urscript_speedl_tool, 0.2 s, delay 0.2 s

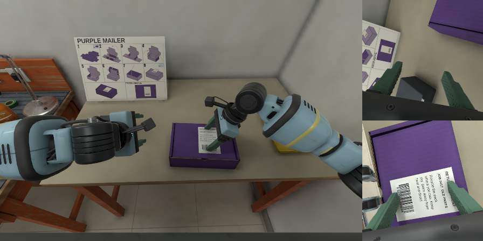R 101 465 330, -42 91 2, 4 0 100, 84. L -130 396 313, 17 70 70, 10 69 -71, 70. Base. Head 0 49. Camera 554, 0 75 66, 100 0 0

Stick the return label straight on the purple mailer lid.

speedl(in_tool([-0.121, -0.050, -0.192, -0.51, -0.02, 0.01]), a=5) # right
rq_move(59) # right
speedl(in_tool([0.000, 0.000, 0.000, 0.00, 0.00, 0.00]), a=5) # left
rq_move(93) # left
set_base([0.000, 0.000, 0.00])
set_head([0.00, 0.00])
